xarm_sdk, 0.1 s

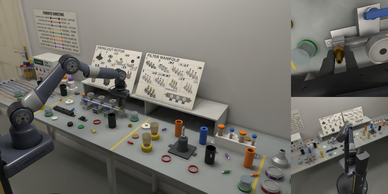R 622 -228 80, 0 0 -100, -8 100 0, 22. Base. Camera -536 -1184 853, 75 50 -43, 55 -84 -1
arm.set_servo_cartesian([621.7, -227.7, 80.2, -179.9, -0.2, -175.3])
arm.set_gripper_position(172)
base.move(0.0, 0.0, 0.0)

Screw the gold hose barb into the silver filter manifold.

arm.set_servo_cartesian([621.3, -225.3, 78.4, -179.9, -0.2, -190.8])
arm.set_gripper_position(97)
